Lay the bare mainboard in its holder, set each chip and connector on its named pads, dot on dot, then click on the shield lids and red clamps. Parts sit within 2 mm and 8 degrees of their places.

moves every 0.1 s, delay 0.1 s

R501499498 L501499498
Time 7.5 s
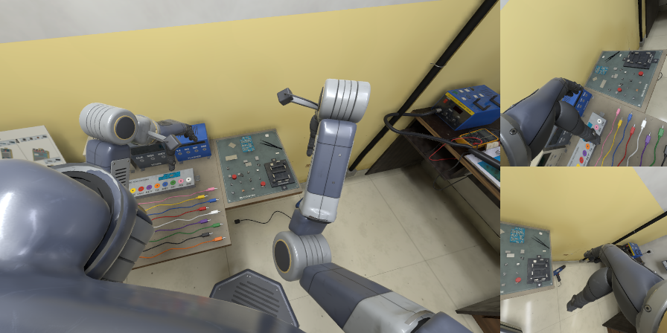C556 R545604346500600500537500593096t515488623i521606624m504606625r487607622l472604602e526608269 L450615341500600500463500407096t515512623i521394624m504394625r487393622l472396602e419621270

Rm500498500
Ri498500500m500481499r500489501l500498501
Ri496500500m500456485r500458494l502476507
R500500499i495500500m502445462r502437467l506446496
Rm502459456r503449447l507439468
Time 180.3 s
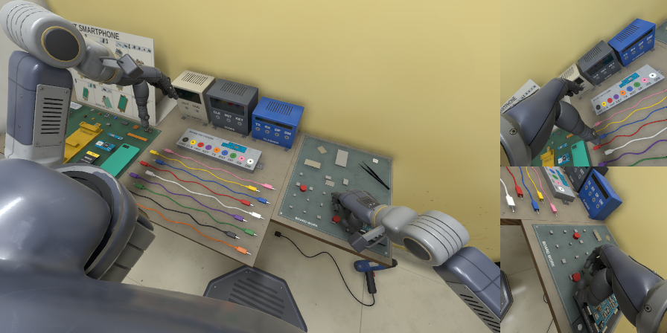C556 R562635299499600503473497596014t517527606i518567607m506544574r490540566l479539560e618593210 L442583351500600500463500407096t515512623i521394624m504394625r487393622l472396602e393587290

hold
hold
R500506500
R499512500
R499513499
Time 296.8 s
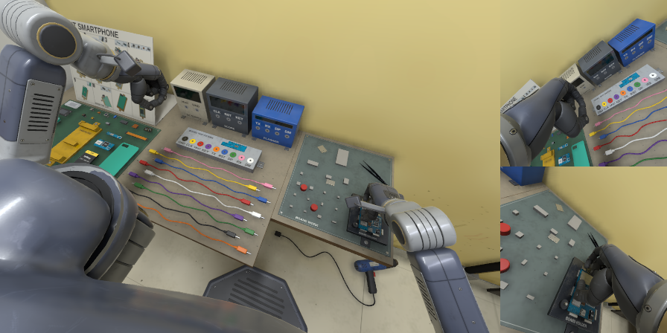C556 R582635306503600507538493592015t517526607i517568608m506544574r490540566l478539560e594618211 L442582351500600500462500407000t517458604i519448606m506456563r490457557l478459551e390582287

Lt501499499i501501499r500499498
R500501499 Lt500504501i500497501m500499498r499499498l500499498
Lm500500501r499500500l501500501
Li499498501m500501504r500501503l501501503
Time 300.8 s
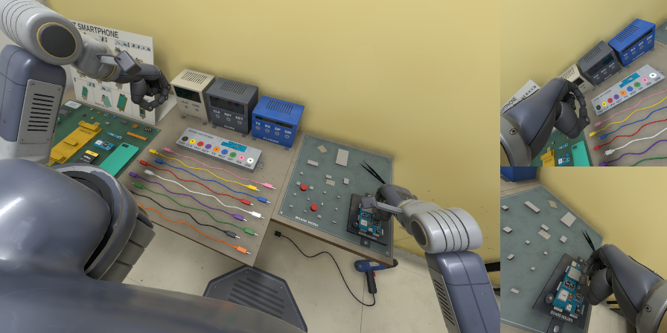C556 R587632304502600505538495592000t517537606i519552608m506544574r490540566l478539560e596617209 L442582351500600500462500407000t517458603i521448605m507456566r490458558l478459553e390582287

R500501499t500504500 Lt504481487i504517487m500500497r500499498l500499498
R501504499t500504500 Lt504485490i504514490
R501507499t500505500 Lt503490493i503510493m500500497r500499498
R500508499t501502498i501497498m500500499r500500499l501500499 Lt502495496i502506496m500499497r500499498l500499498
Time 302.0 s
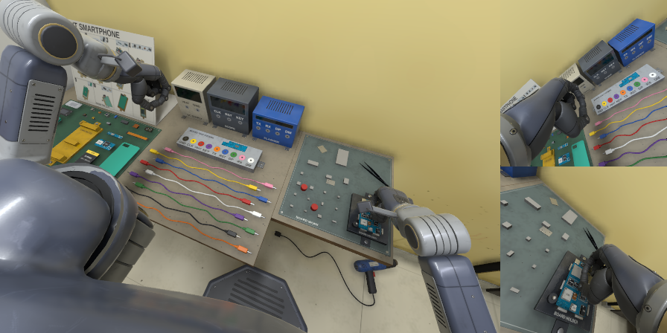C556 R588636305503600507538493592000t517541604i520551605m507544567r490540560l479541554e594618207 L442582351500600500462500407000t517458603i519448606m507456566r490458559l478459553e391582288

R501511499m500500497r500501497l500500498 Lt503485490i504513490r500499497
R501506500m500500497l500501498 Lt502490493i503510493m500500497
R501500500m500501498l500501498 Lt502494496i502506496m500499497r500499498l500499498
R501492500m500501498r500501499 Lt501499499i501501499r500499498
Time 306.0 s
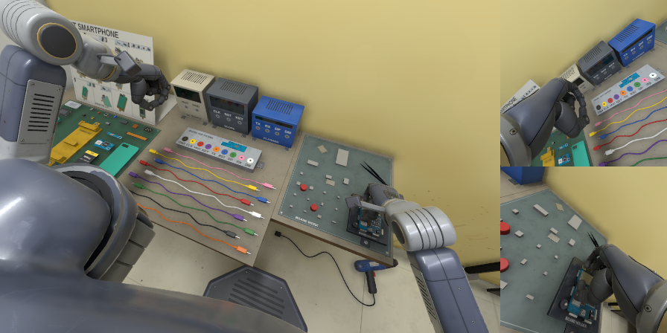C556 R582635306503600506538493592015t517526606i517568608m506543575r490540566l479539559e594619211 L442582351500600500462500407000t517461604i520446607m506455561r490457555l478458550e390582287

R500501499 Lt501492496i501507495m500501506r500502504l501502504
Lt503482489i503517488m500501504
Lt504477484i504521483m500500501r499500500l500500501
Lt504482488i504516488m500500497r500499497l500499498
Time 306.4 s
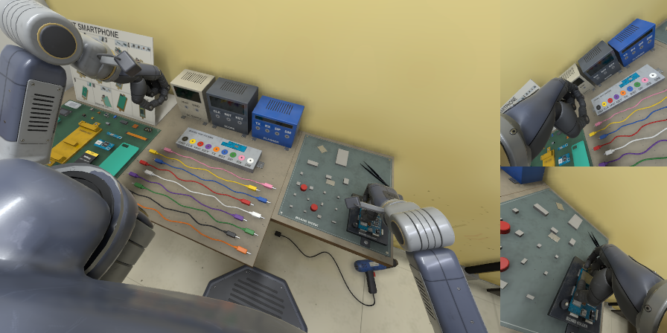C556 R582636306503600506538493592015t517526606i517568608m506543575r490540566l479539559e593619211 L442582351500600500462500407000t517458603i520448606m506456566r490458559l478460553e390582287

Lt503486491i503513491
Lt503491494i503509494m500500497l500499498
Lt502495497i502505497m500499497r500499498l500499498
R500499500 Lt501500500i501500500r499499498
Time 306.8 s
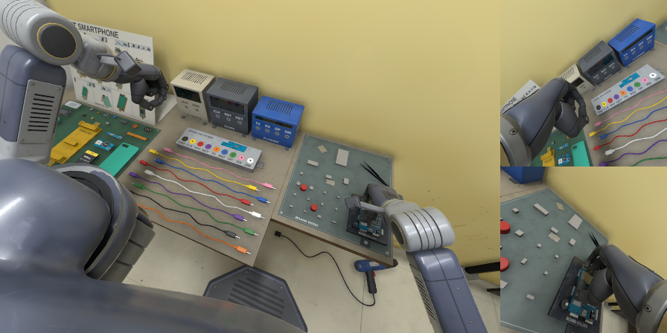C556 R582636306503600506538493592015t517526606i517568608m506543575r490540566l479539559e593619211 L442582351500600500462500407000t517458604i520448606m506456562r490457555l478458551e390582287

R501499501 Lt500503501i500497501m500499498
Lt500503501m500500502r500500501l501501501
R501500500 Lm500501504r500501503l501501503
Lt502492496i502508496m500501505r500502505l501502504
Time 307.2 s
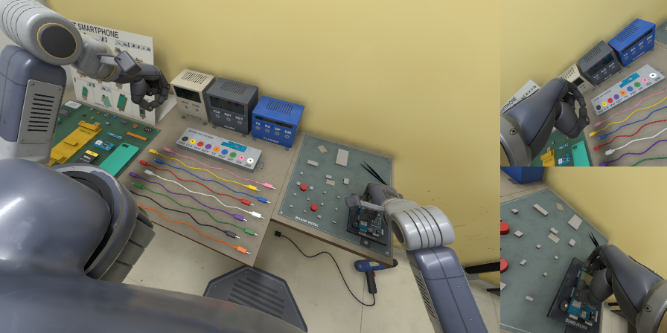C556 R582636307503600506538493592015t517526606i517568608m506543575r490540566l479539559e594619211 L442582351500600500462500407000t517461605i520446607m506455563r490457556l478459551e390582287

Lt503482488i504517488r500501503
Lt504478483i503520483m500500501r500500501l500500501
Lt503482487i501515488m500500497r500499497l500499498
R500499498 Lt504486490i503512491
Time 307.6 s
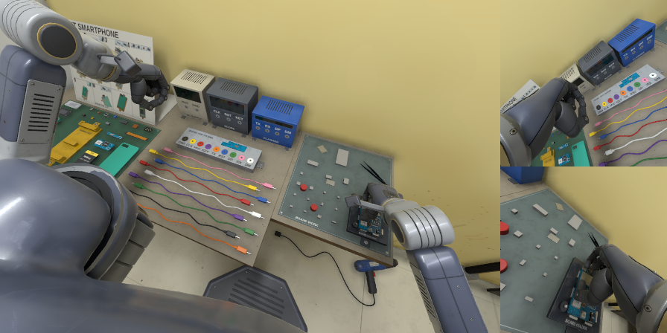C556 R582636307503600506538493592015t517526606i517568608m506543575r490540566l479539559e594619211 L442582351500600500462500407000t516458604i520449606m506456565r490458558l478459553e390582287

R500497498 Lt503491494i503508494l500499498
R502495498 Lt502496497i502504497m500499497r500499498l500499498
R507493496 Lt502500499i501500500r500499498l500499498
R511493493 Lt501504501i500496502
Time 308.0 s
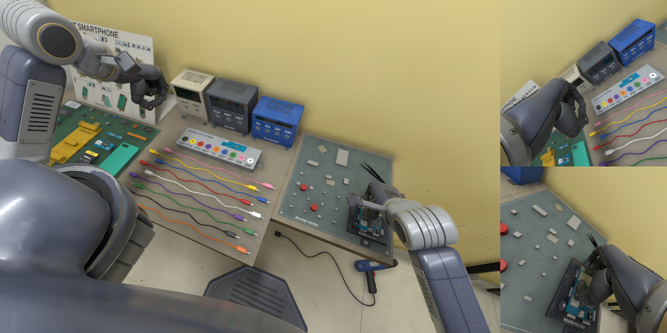C556 R583634306503600506538493592015t517526606i517568608m506543575r490540566l479539559e594618211 L442582351500600500462500407000t517458603i521448606m506455561r490457555l478458550e390582287

R512494492499500501500 Li499496502m500500502r500500501l501500501
R510496494 Lm500501504r500501503l501501503
Lt502492496i502508495m500501506r500501504l501502504
R501500498 Lt504482488i504517487
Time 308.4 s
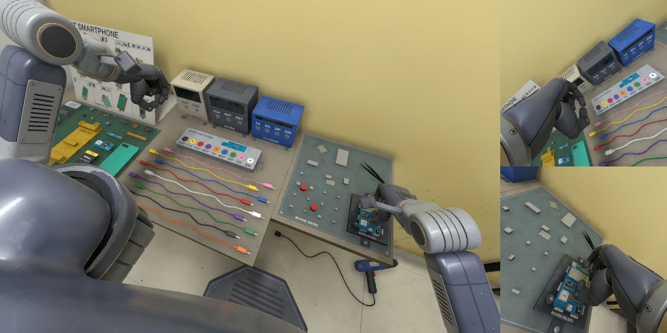C556 R587632304502600505538494592015t517526606i517568608m506543575r490540566l479539559e596617209 L442582351500600500462500407000t517460604i521446607m506456565r490458557l478459552e390582287

Lt504477483i503521482m500500501r500500501l500500501
R500499499 Lt503482488i501515489m500500497r500499497l500499498
Rt500504500i500495500 Lt504486491i503512492r500499497
Lt503491494i503509494m500500497l500499498
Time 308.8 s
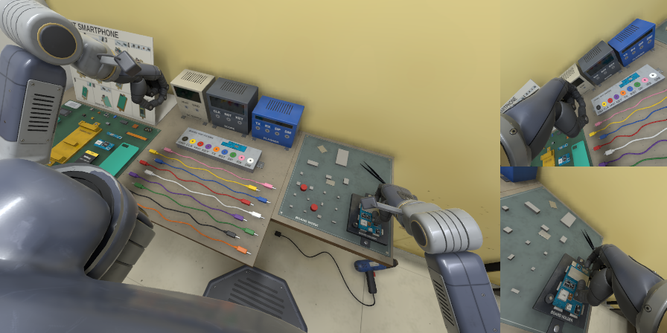C556 R587632304502600505538494592014t517526606i517567608m506543575r490540566l479539559e596617209 L442582351500600500462500407000t516458604i519448606m506456564r490457556l478459552e390582287

Ri501495500 Lt503496497i502505497m500499497r499499498l500499498
Rt501503500i501495500 Lt502500500i501500500r499499498
Ri501495500 Lt501504501i500497501m500499498l500499498
Rt500502500i500495500 Li499497502m500500502r500501501l501501501
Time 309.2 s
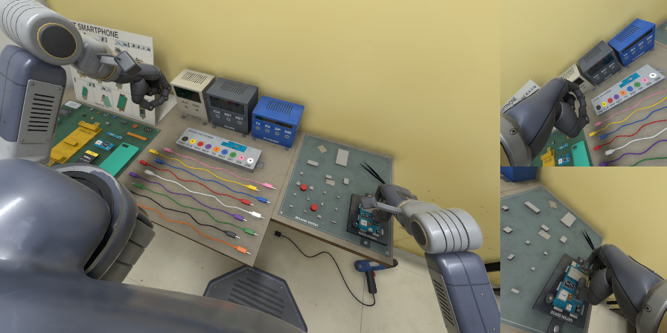C556 R587632304502600505538494592006t518531606i518560608m506543574r490540566l479539559e596617209 L442582351500600500462500407000t517459604i521447606m506455561r490456554l478457550e390582287

Rt500503500i500495500 Lm500501504r500501503l501502503
Rt500503500i501495500 Lt502492496i502507496m500501505r500502505l501502504
Rt500504500i501495500 Lt503482489i503517488r500501503
Rt500504500i501495499 Lt504477483i503521482m500500501r500500501l501500500
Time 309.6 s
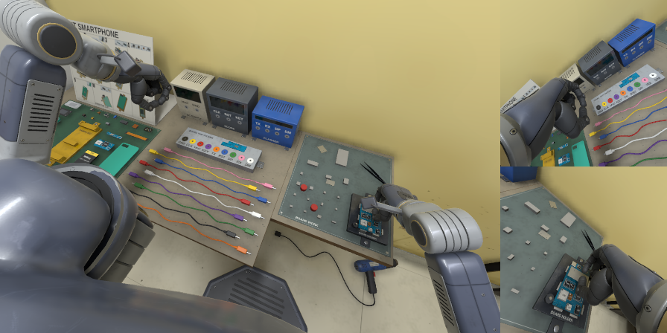C556 R587632304502600505538494592000t518534606i519554608m506543574r490540566l479539559e596617209 L442582351500600500462500407000t517458603i522449605m506456566r490458559l478460553e390582287

Lt504482487i502516488m500500497r500499497l500499498
Rt500503500 Lt504486491i503512491
R501502499t500503500 Lt504490494i503509494l500499498
R501506499t500504500 Lt503495497i502504497m500499497r500499498l500499498
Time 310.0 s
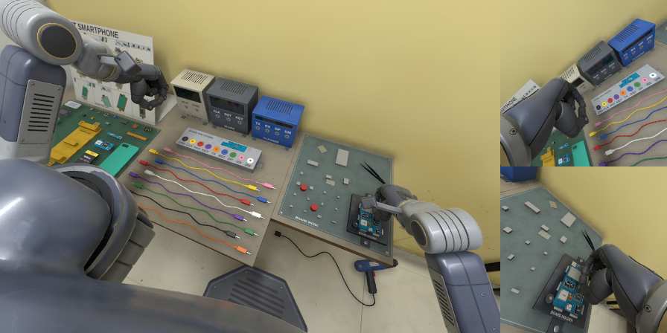C556 R587632304502600505538494592000t518538607i520551608m506543574r490540566l479539559e595617209 L442582351500600500462500407000t516458604i519449606m506456563r490457556l478458551e390582287

R501507500t500505500 Lt502500499i501500499r500499498
R500507500t500502498i500498499 Lt501504501i500496501r500499498
R500507499t500502498i500497499m500500497r500500498l500500498 Li499497502m500500502r500500501l501500501
R500507499r500500497 Lm500501504r500501503l501501503
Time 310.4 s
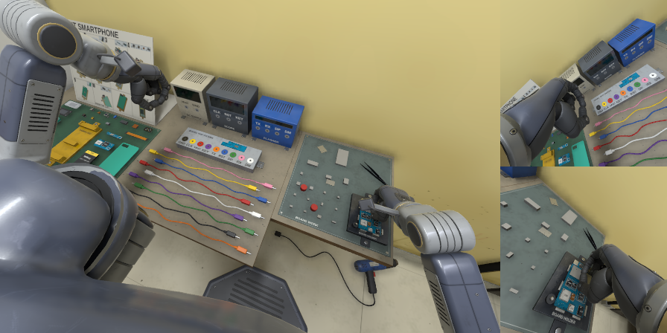C556 R587636304502600505538494592000t517540606i519551608m507543574r490540565l479539559e594618207 L442582351500600500462500407000t517461604i520446607m506455561r490457555l478458550e390582287

R500509499t501505497i501494497m500500497l500500498 Lt502492496i502508496m500501506r500502505l501502504
R500512498t502515491i503486491m500500497r500501498l500501498 Lt504481488i504517487r500501503
R500514498t504523484i505480484m500500497r500500497l501501498 Lt504477483i503521482m500500501r500500501l500500501
R501514499t505525483i506478483m500500497r500500497l501501498 Lt503482487i501515488m500500497r500499497l500499498
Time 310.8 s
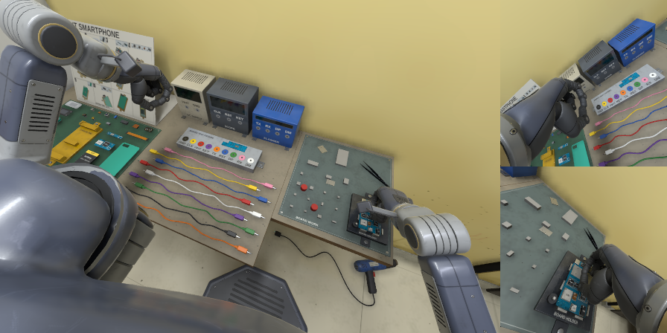C556 R588637305503600507538493592000t517540604i520551606m507543570r490541562l479540556e593618206 L442582351500600500462500407000t516458603i520449605m506456567r490458559l478460553e390582288

Ri505478483m500500497r500500497l501501498 Lt504486491i503512491
R501512499m500500497r500500497l500500498 Lt504490494i503509494m500500497l500499498
R501509499m500500497l500500498 Lt503495497i502504497m500499497r500499498l500499498
R501503499m500500497r500501498l500500498 Lt502500500i501500500r500499498
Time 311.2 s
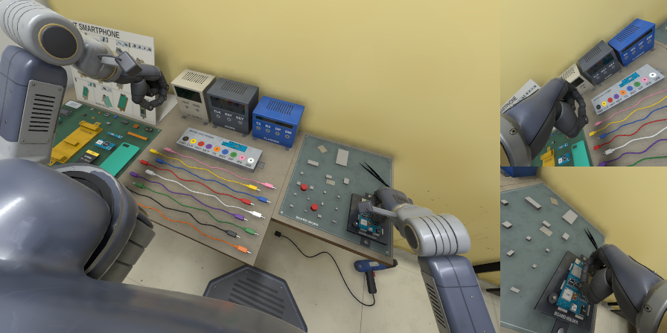C556 R588636305502600507538493592000t517541605i520551606m507544566r490541558l479540553e593618207 L442582351500600500462500407000t516458604i520449606m506456562r490457556l478458551e390582288

R501497500l500501498e507497505 Lt501504501i500497501m500499498
R502490500t505524482m500501498r499501499 Li499497502m500500502r500500501l501500501
R504483502r499501499l500501499 Lm500501504r500501503l501501503
R506481506t504522484i504481484 Lt502492496i502507496m500501505r500502504l501502504
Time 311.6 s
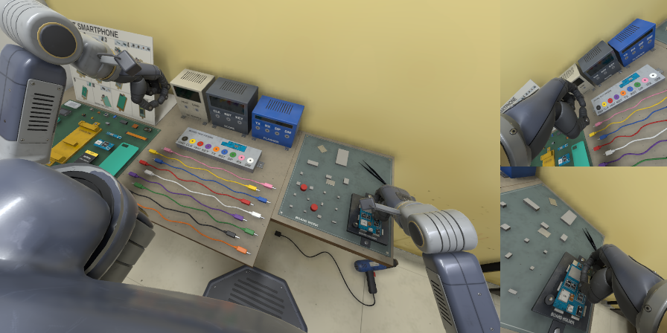C556 R588632305502600505538495592000t517541606i520550607m507544563r490542557l478542551e596616209 L442581351500600500462500407000t517462604i520446607m506455563r490457556l478458551e390582287

R509484510t504521484 Lt504482488i504517487
R509490509m500500501 Lt505477483i504521482m500500501r499500500l500500501
R506494506 Lt504482487i502516488m500500497r499499497l500499498
Lt504486491i503512491
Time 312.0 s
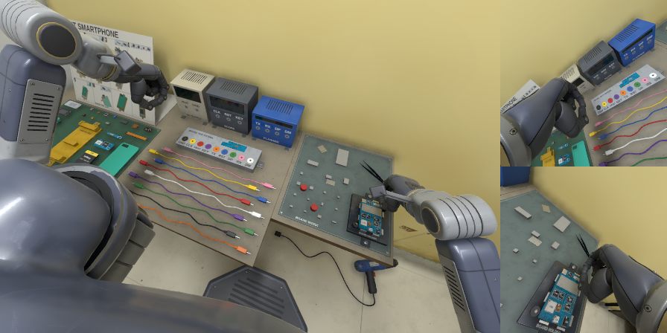C556 R591627309502600505538495592000t517541606i520550607m507544564r490542556l478542551e601614215 L442581351500600500462500407000t516458603i519449606m506456565r490458558l478459553e390582287

Lt503490494i503508494l500499498
Rt504518487i504484487m500501498r500501498l500500499 Lt503495497i502504497m500499497r500499498l500499498
Rt503514489i503487490m500500497l500501498 Lt502500500i501500500r500499498
Rt502510492i502491493m500501497r500501498 Lt501503501i500497501r500499498l500499498
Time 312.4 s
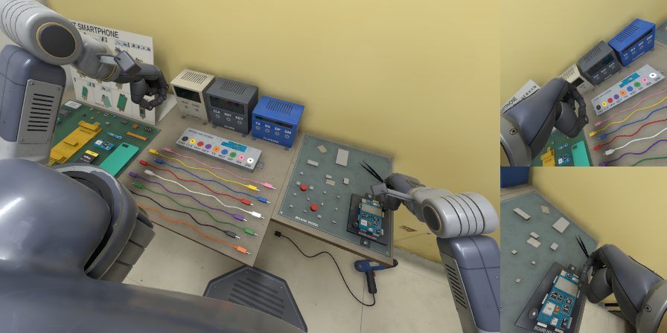C556 R591627309502600505538494592000t517541606i519550607m507545562r490543555l478542550e601614215 L442581351500600500462500407000t517459604i521448606m506455561r490457555l478458550e390582287

Rt502507494i502494495m500501497r500501498l500501498 Lt500503501m500500502r500500501l501501501
Rt501503497i501498498r500501498 Lm500501504r500501503l501501503
R499500500500498500500t501501498i501501499m500500499r500500499 Lt502490494i502509494m500501505r500502505l501502504
R497500502500494500500t500492500i500510501m500499505r500497503l500499503 Lt504480487i504518487r500501503
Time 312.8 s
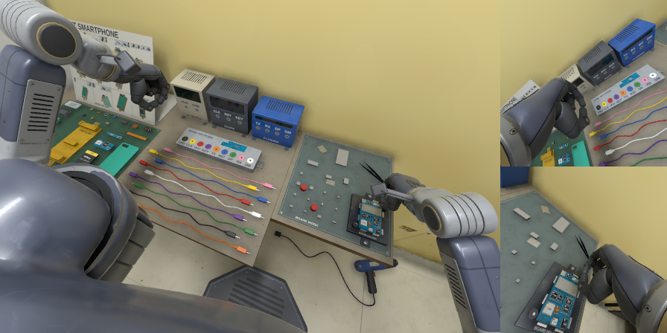C556 R591627309502600505537494593000t517540605i520551606m507546559r490543553l477543548e601614215 L442582351500600500462500407000t517460604i519448606m506456564r490458557l478459552e390582287

R493499505500488500500t499483501i498519502m500498509r500499508l502496508 Lt505478483i506519484m500500501r500499500l501500500
R488499509500480500500t499482502i497520501m500498509r500498512l501497508 Lt504481487i505517488m500500497r500499497l500499498
R483500513499471500500t500488502i498513500m499500506r500499509 Lt503487491i504512492
R478500516499463500500t500496500i499504500m499500506l500500502 Lt502491494i503508495r500499498l500499498
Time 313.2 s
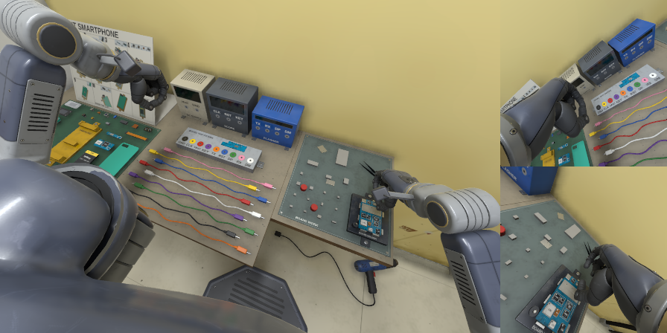C556 R586627313501600504507496600020t517523607i518572608m507544569r490540564l478540557e606610217 L442582351500600500462500407000t517458604i519448606m507456563r490457556l478458551e390582287

R475500518499458500500m500500505l500500502 Lt501496497i502504498m500499497r500499498l500499498
R474499519500456500500 Lt500501499i501499500r500499498
R474499520500456501500t500501500i500499500 Lt500504501i501496502
R474499520500457501500l501500501e510478544 Lm500500502r500500502l501501502
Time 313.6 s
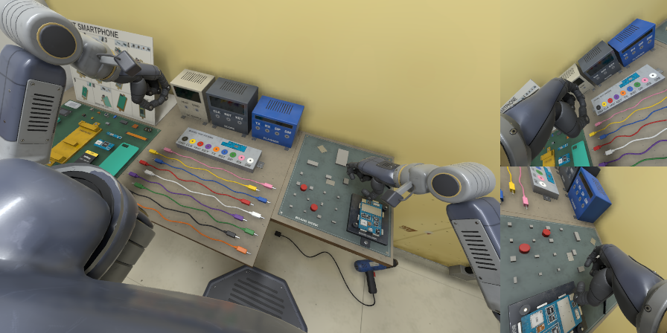C556 R575627322499600502445497583021t517522606i517572608m507544574r490540566l478540558e613601230 L442582351500600500462500407000t517460604i521447606m507455560r490456554l478457550e390582287

R476500517500461500500e504480544 Lt501498499i500502499m500501505r500501504l501502503
R480502514500467500500e498486540 Lt502486492i502513491m500501506r500502504l501502504
R485506510500475500500t500501500i499499500l500499501 Lt504478484i504521483m500500503r500501502l500500502
R491510506501484500500 Lt504481486i505517486m500499498r499499498l500499499
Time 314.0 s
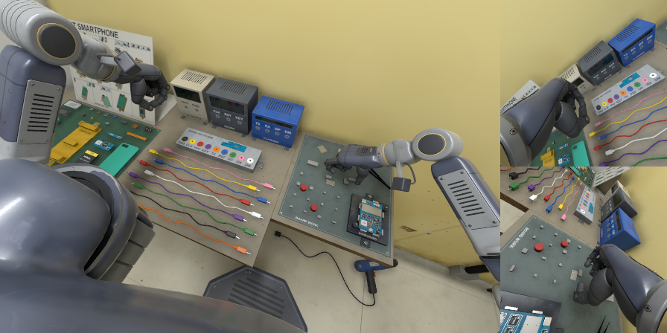C556 R566629328498600501411498546020t517523606i517571608m507544574r490540566l479539559e613594247 L442582351500600500462500407000t517458603i519448605m507456566r490458558l478459553e390582287

R496512502501492500500i500499500 Lt503485490i504514490m500500497r500499497
R499513499500497500500 Lt502489493i503510493m500500497l500499498
R500511499 Lt501494496i502506496m500499497r500499498l500499498
R500507499 Lt501498499i502502499m500499497r500499498l500499498
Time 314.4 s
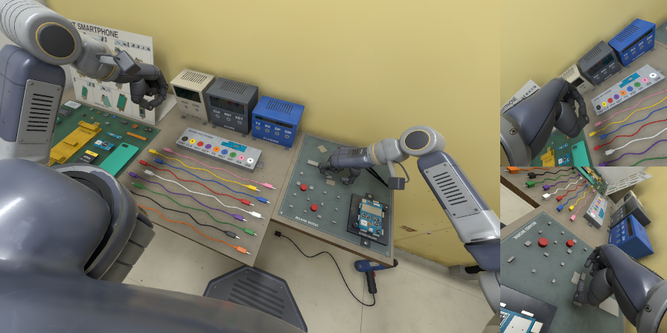C556 R565634329498600501408498539018t517524606i517570608m507544574r490540566l478539560e611596249 L442581351500600500462500407000t517458603i520448606m507455562r490457556l478458551e390582287

R500504499 Lt500503501i500497501r499499498l500499498
Lt500504501i497496502m500500501r499500500l501500500
Lm500501504r500501503l501501503
Lt501492495i501508495m500501506r500502505l501502504
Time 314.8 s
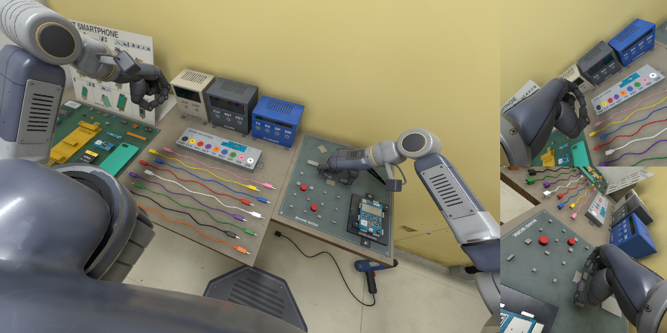C556 R565635329498600501408498539018t517524606i517570608m507544574r490540566l478539560e611596249 L442581351500600500462500407000t517462604i520445607m507455562r490457555l478458550e390582287

Lt503481488i504518487
R500503499 Lt504477484i503521483m500500501r500500501l500501500
R500510499 Lt503482488i501515490m500500497r500499497l500499498
R500514499 Lt504487491i503512492r500499497l500499498
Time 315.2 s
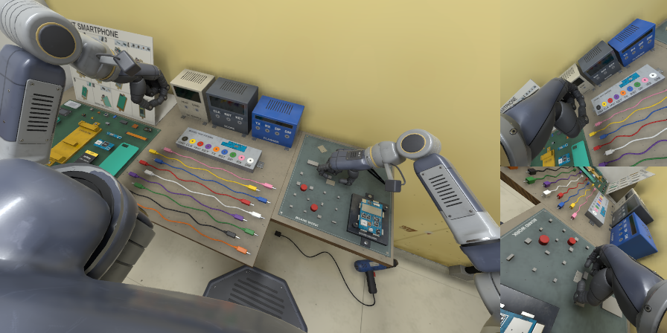C556 R565637329498600501408498540018t517524606i517570608m507544574r490540566l478539560e611597248 L442581351500600500462500407000t516458603i520449606m507456565r490458558l478459552e390582287

R500512499 Lt503491494i502508494m500500497l500499498
R500509499 Lt503496497i502504497m500499497r500499498l500499498
R500505499 Lt502501500i501499500r500499498
R500502499 Lt501504501i500496502m500499499
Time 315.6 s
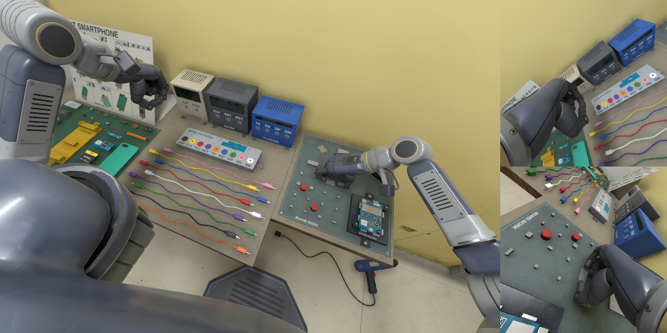C556 R564641329498600501408498540018t517524606i517570608m507544574r490540566l478539560e609599248 L442581351500600500462500407000t517459603i521448606m507455561r490457555l478457550e390582287

Lm500500502r500500501l501501502
Lt500502501i499498501m500501505r500501503l501502503
Lt502491495i502509494m500501506r500502505l501502504
Lt504481488i504518487m500501504r500501503
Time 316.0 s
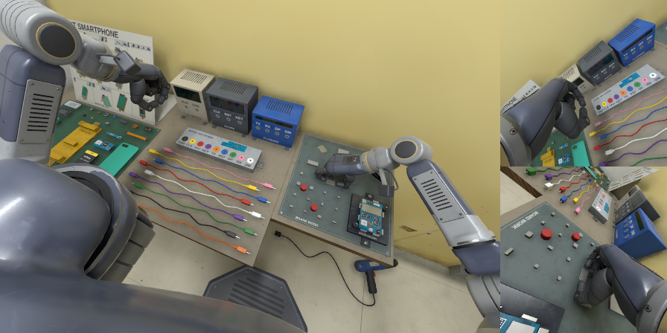C556 R564642330498600501408498540018t517524606i517570608m507544574r490540566l478539560e609599248 L442581351500600500462500407000t517460604i522447606m507456565r490458558l478459552e390582287

Rt500504500i500495500 Lt504477484i502520484m499500500r499500500l501500500
Lt503482488i499514491m500500497r500499497l500499498
Rt501504500i501495500 Lt504487491i502512492
Rt501503500i501495500 Lt504491494i503508494m500500497r500499498l500499498
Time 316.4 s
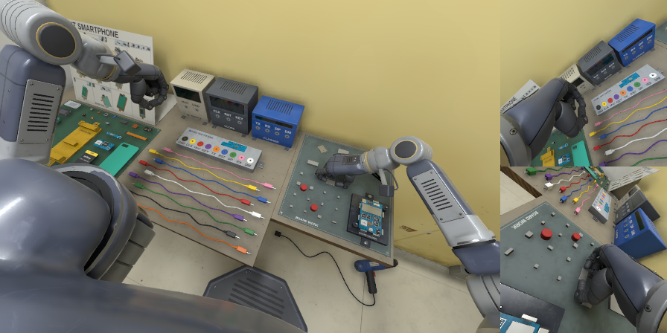C556 R564642330498600501408498540013t517527606i517565608m507544574r490540566l478539560e609599248 L442581351500600500462500407000t515458604i519449606m507456564r490457557l478459551e390582287

Ri501495500 Lt503496497i502504497m500499497r500499498l500499498
Rt500499500i500499500 Lt502501500i501500500r500499498
Rt500501499i500497498m500500498r500500498l500501498 Lt502504501i501497501m500499498l500499499
Rt500502499m500500497r500500497l501500497 Lm500500502r500500501l501501502
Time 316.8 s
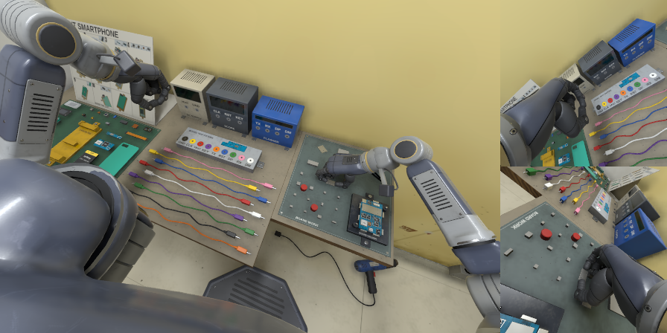C556 R564642330498600501408498540012t517527606i518564608m507544574r490540565l478539559e610599248 L442581351500600500462500407000t516459604i521447606m506455561r490456555l478458549e390582287

R501499498t500504499i500496499m500500497l501501497 Lm500501504r500501503l501501503
R501496498i501495499m500500497r500500497l501501497e503495501 Lt502491495i501508495m500501506r500502504l501502504
R502490496m500500497r500500497 Lt503481488i503517488m500501503
R504483492i501495498m500500497l500500498 Lt504477483i503520484m500500501r499500500l501500500
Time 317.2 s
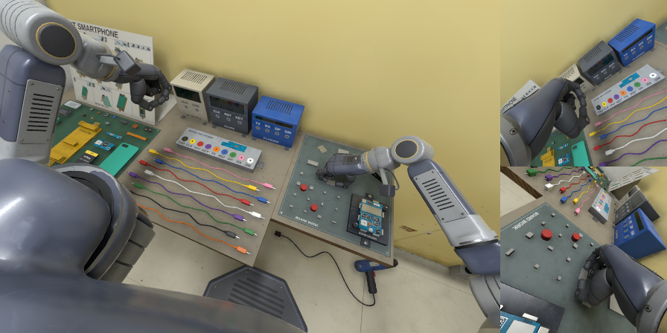C556 R565640329498600501408498540012t517528607i518564608m507544570r490540561l479540555e611598247 L442582351500600500462500407000t517458603i523449605m506456566r490458559l479460553e390582287

R509482483m500500497r500500497l500500498 Lt504482488i501515490m500500497r500499497l500499498
R515487472 Lt504487491i503512492
R519492463m500500497r500501498l500501498 Lt504491494i503508494m500500497l500499498
R521496459e506504461 Lt503496497i502504497m500499497r500499498l500499498
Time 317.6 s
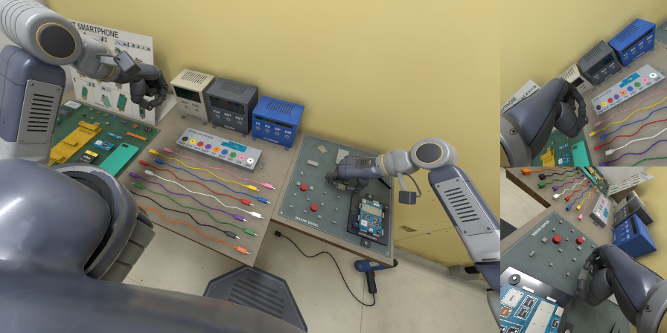C556 R571634318498600501408498540012t517528607i518564608m507544566r490540559l479540553e614599237 L442582351500600500462500407000t515458604i519449606m507456563r490457556l478458551e390582287

R521499459 Lt502501500i501499500r499499498
R520500461m500501499r499501499 Lt502504501i501496502l500499499
R516501469 Lm500500502r500500501l500501502
R511502480 Lt500502501m500501504r500501503l501502503
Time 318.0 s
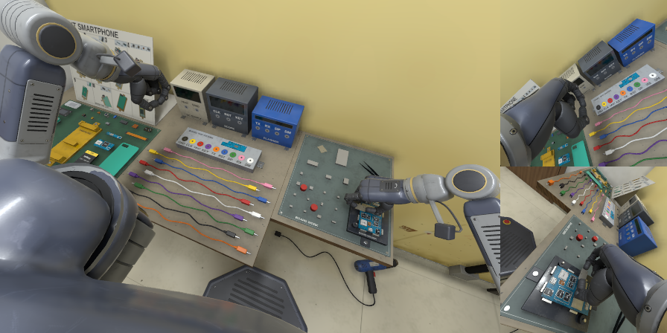C556 R579634302498600502408498540012t517528607i518564608m507545564r490542558l478541552e613601220 L442581351500600500462500407000t517461604i521446607m507455561r490457555l478458550e390582287

R505502489 Lt501491495i501509494m500501505r500502505l501502504
R502502495 Lt503481488i503518487r500501503
Lt504477483i502520483m500500501r500500501l501500500
Lt504482488i500514490m500500497r500499497l500499498
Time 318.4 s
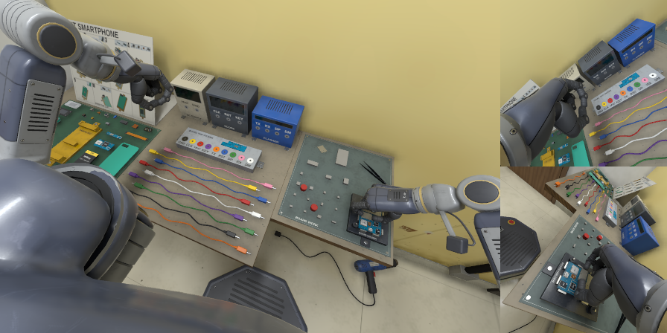C556 R581635299498600501408498540012t517528607i518564608m507545564r490542558l478541552e613602218 L442582351500600500462500407000t515458603i521449605m507456566r490458559l478460553e390582287

Lt504487491i502512492
Lt504491494i503508494l500499498
Lt503496497i502504497m500499497r500499498l500499498
R500500500500499500500 Lt503500500i501500500r500499498
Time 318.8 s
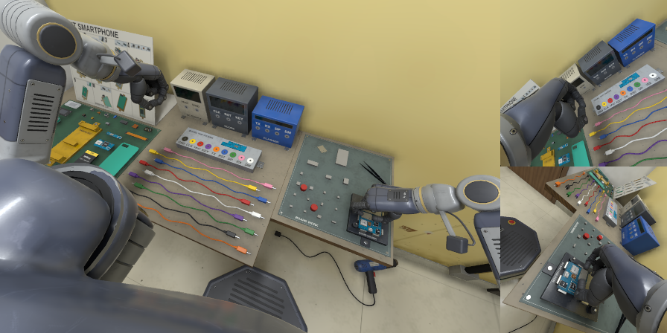C556 R581635299498600501408498540012t517528607i518564608m507545564r490542558l478541552e613602218 L442582351500600500462500407000t515458604i519449606m507456562r490457556l478458551e390582287

R501501500499498500500 Lt502503501i500497501
R501502500 Lt501503501i499497502m500500502r500500501l501501501
Lm500501504r500501503l501501503
Lt502491495i502508495m500501505r500502504l501501504
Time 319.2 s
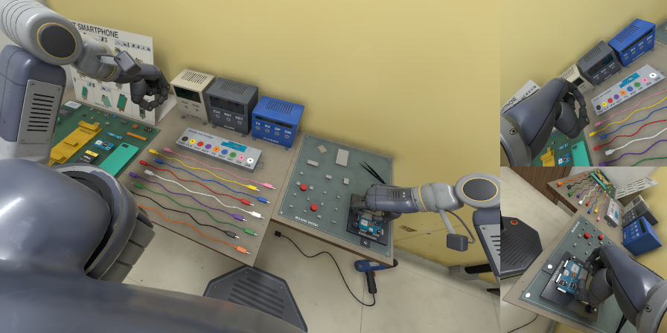C556 R581635299498600500407498538012t517528607i518564608m507545564r490542558l478541552e613601219 L442582351500600500462500407000t517461604i520446607m507455563r490457556l478459551e390582287

Lt504481488i504517487r500501503
Lt505478484i503520483m500500501r499500500l501500500
Lt504482488i500514490m500500497r500499497l500499498
Lt504487491i503512492
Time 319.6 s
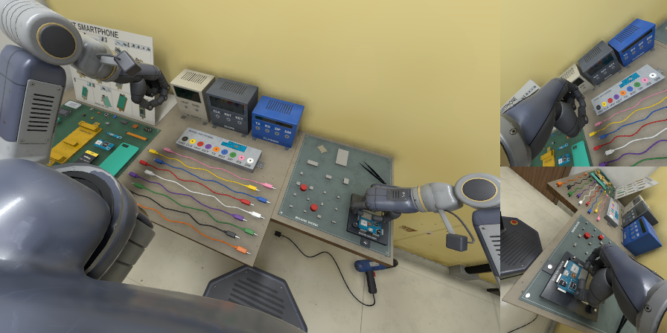C556 R581635299498600500407498538012t517528607i518564608m507545564r490542558l478541552e613601219 L442582351500600500462500407000t515457604i519449606m507456565r490458558l479459552e390582287

R499500499 Lt504492494i503508494l500499498
Lt503496497i502504497m500499497r500499498l500499498
Lt502501500i501499500r500499498
R500500499 Lt502504501i501496502r499499498
